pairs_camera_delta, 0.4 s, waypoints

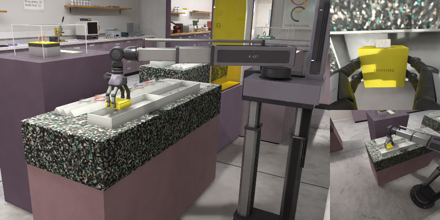R -237 -39 1625, -1 96 28, 51 -23 83, 89, tips 18 -55 148, 18 50 147, -18 50 147, -18 -54 147. Camera 1362, 1 -96 -28

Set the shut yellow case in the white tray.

position x=-1 y=+45 z=+13 grip=-15 thumb thumb_x=+0 thumb_y=+14 thumb_z=+1 index index_x=+0 index_y=-24 index_z=-2 middle middle_x=+0 middle_y=-25 middle_z=-1 ring ring_x=+0 ring_y=+29 ring_z=-1
